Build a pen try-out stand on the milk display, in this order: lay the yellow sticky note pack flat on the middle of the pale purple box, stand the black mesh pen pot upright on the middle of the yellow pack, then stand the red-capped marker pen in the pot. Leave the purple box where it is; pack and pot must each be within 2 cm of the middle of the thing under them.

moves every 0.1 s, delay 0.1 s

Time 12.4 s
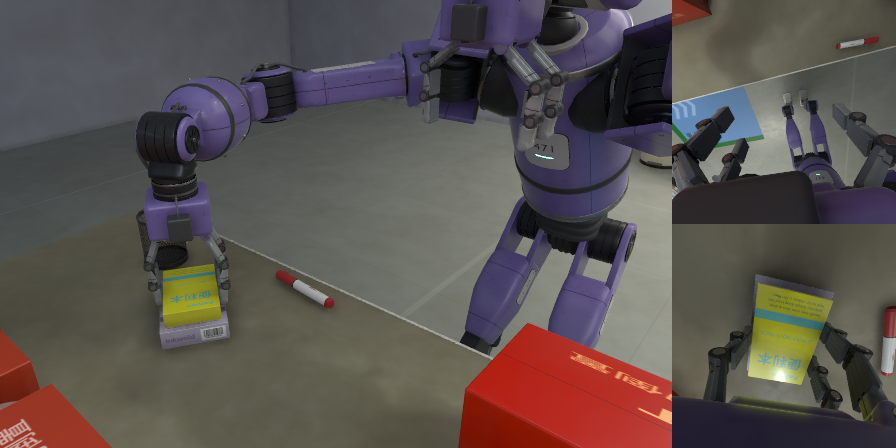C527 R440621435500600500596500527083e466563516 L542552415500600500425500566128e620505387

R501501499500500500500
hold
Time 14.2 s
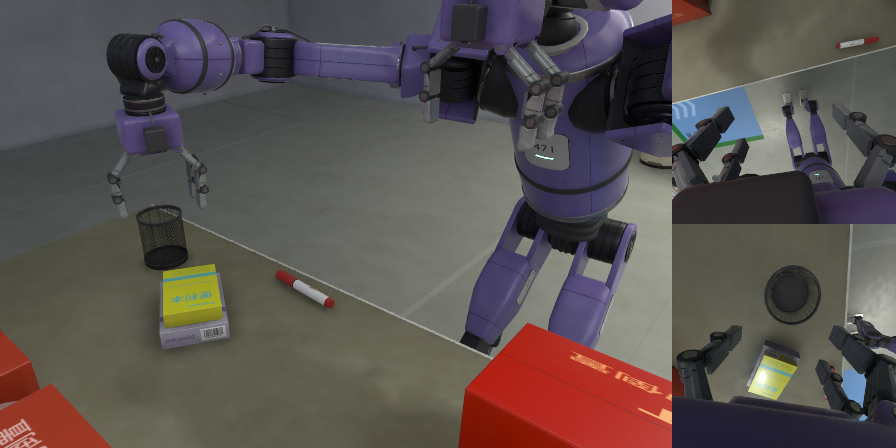C527 R421599472500600500588500548113e466550540 L542552415500600500425500567128e620505386

R486509527
R493515513501499500500
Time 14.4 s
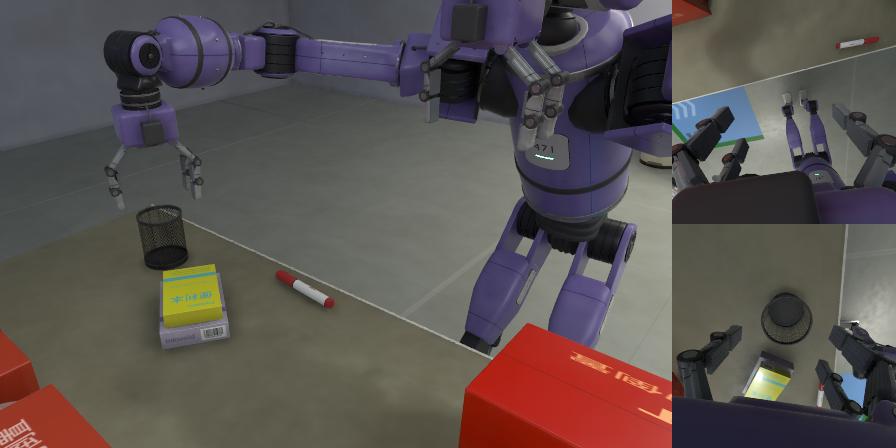C527 R416601480500600499586500551113e467549547 L542552415500600500425500566128e620505386

R498513503
R500507499500500500500
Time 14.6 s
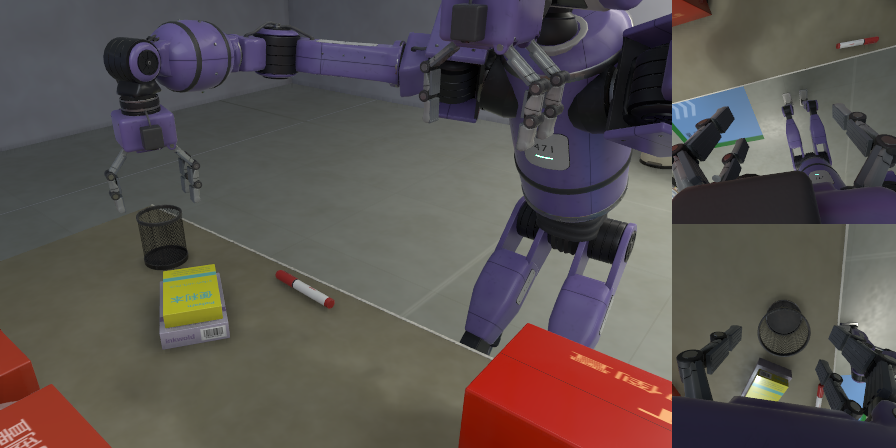C527 R416604481500600500586500551113e467549548 L542552415500600500425500567128e620505386

R500501500
hold
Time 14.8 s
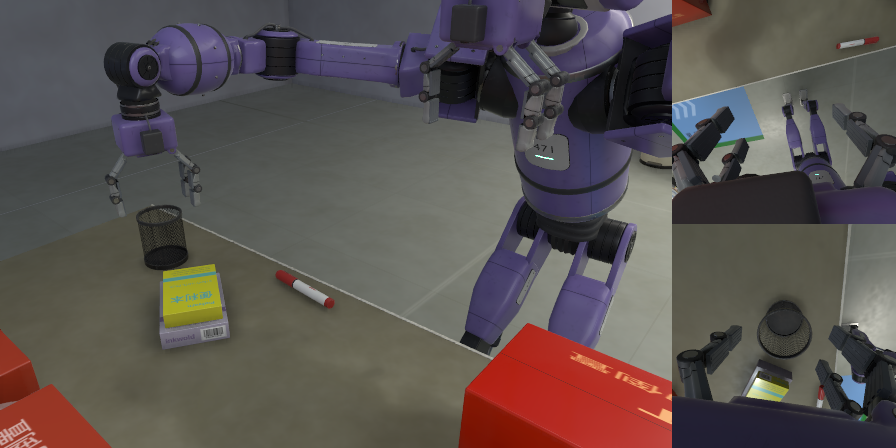C527 R416604481500600500586500551113e467550548 L542552415500600500425500567128e620505387

hold
R499507500
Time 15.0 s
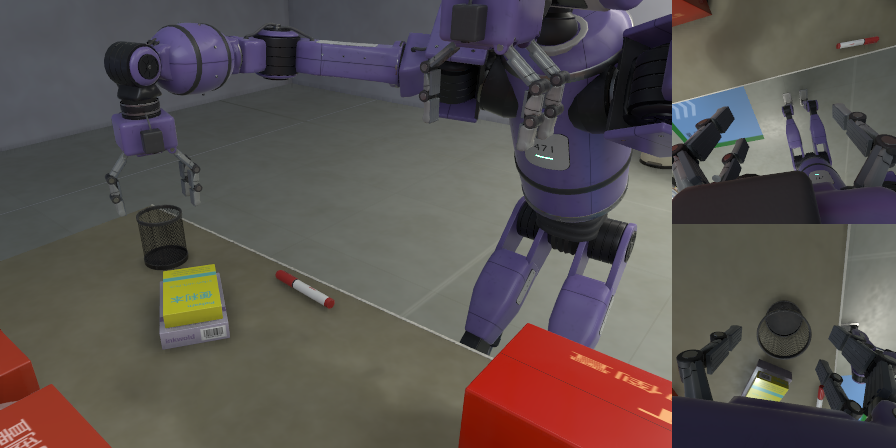C527 R416604481500600500586500551113e467550548 L542552415500600500425500567128e620505387

R498514500
R498519500
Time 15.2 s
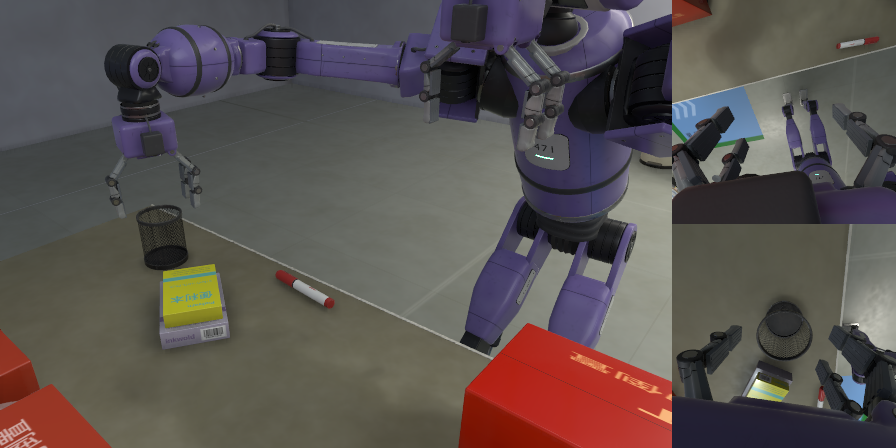C527 R415607481500600500586500551113e467551548 L542552415500600500425500566128e620505387

R499518500
R500514500
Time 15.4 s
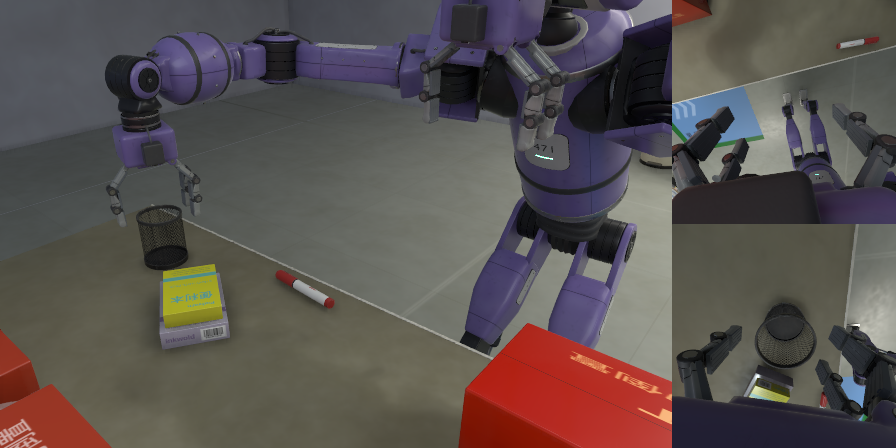C527 R415611481500600500586500551113e467552548 L542552415500600500425500566128e620505387

R500510500
R500505500
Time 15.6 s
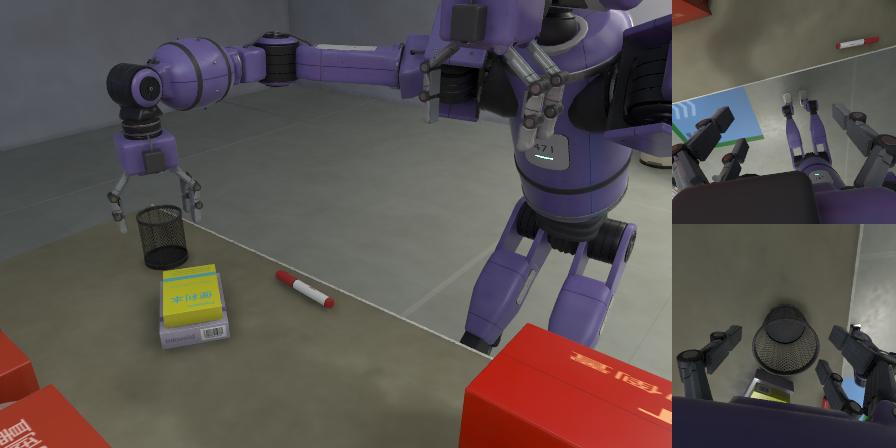C527 R415614481500600500586500551113e467553548 L542552415500600500425500566128e620505387

hold
hold
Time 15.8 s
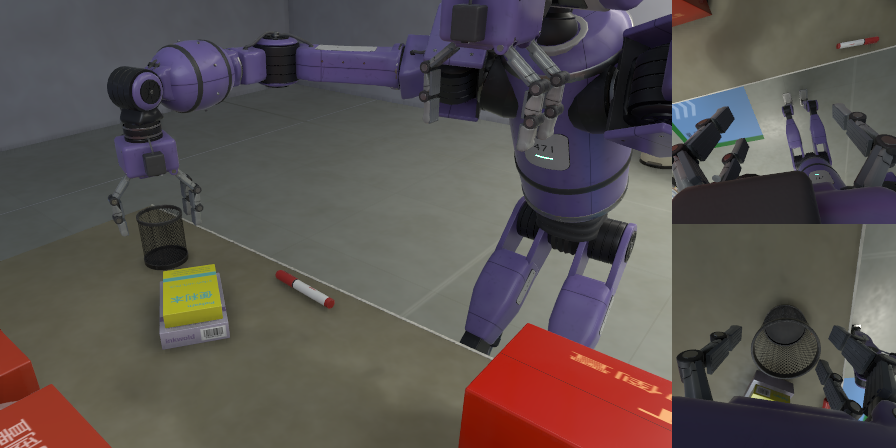C527 R415614481500600500586500551113e467553548 L542552415500600500425500566128e620505387

R500500500500500500460
R500500500500500500460
R500500500500500500460
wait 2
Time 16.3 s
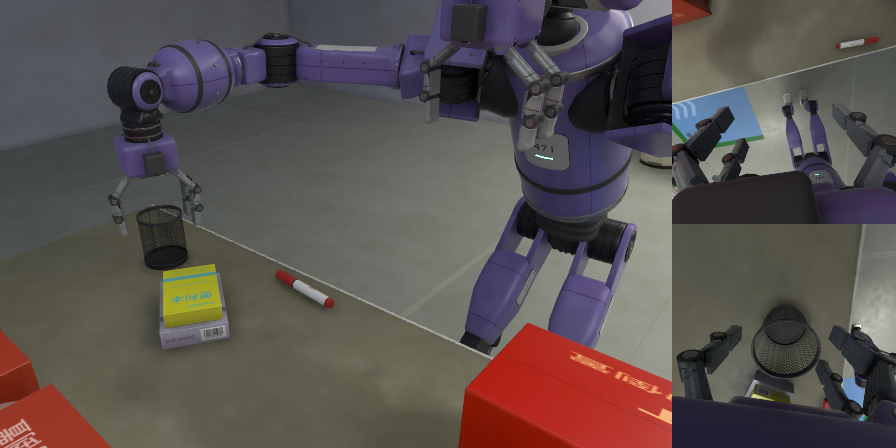C527 R415614481500600500586500551110e467553548 L542552415500600500425500566128e620505386

R500500500500500500460
R500500500500500500460
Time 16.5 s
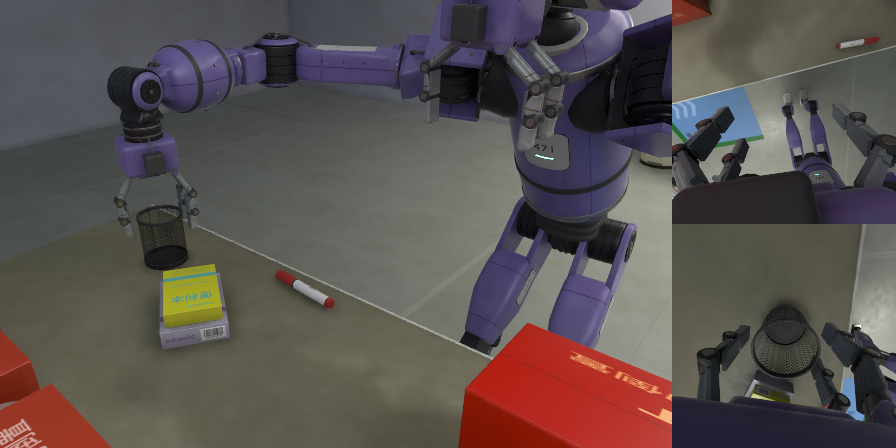C527 R415614481500600500586500551076e467553548 L542552415500600500425500566128e620505387

R500500500500500500460
R500500500500500500490
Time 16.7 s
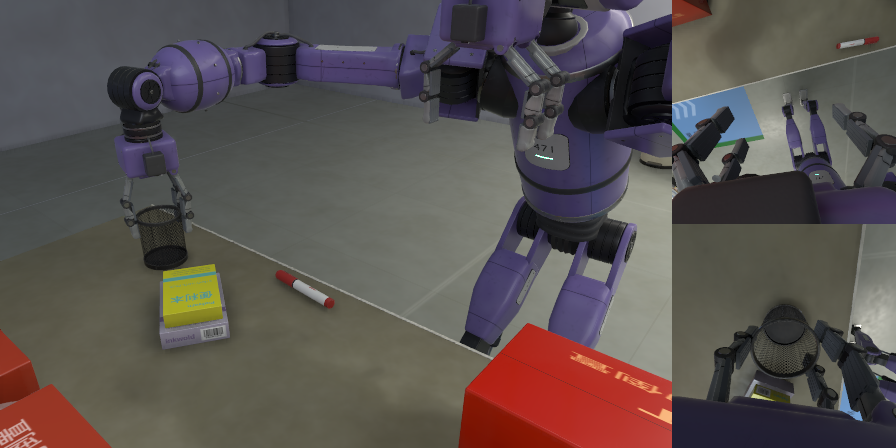C527 R415614481500600500586500551075e467553548 L542552415500600500425500566128e620505387

R500500500500500500490
R500498500500500500490
